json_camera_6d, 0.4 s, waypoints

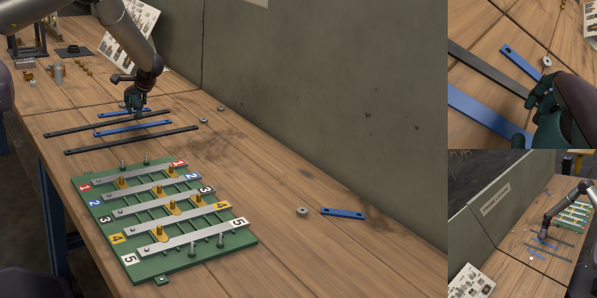R -296 -105 1639, -5 89 45, -51 -41 76, 20, tips 17 23 106, 17 72 108, 6 43 74, -10 40 66, -21 39 60. Base. Camera 702, 5 -89 -45
{"arm": {"position": [-0.296, -0.105, 1.639], "rotation": [-0.859, 0.188, -0.476, -0.509, -0.413, 0.755], "gripper": 0.020, "thumb": [0.017, 0.023, 0.106], "index": [0.017, 0.072, 0.108], "middle": [0.006, 0.043, 0.074], "ring": [-0.010, 0.040, 0.066], "little": [-0.021, 0.039, 0.060]}, "base": [0.000, 0.000, 0.000]}

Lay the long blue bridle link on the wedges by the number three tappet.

{"arm": {"position": [-0.299, -0.060, 1.662], "rotation": [-0.859, 0.198, -0.471, -0.510, -0.409, 0.757], "gripper": 0.020, "thumb": [0.016, 0.022, 0.106], "index": [0.017, 0.072, 0.108], "middle": [0.006, 0.043, 0.074], "ring": [-0.010, 0.040, 0.066], "little": [-0.021, 0.039, 0.059]}, "base": [0.000, 0.000, 0.000]}
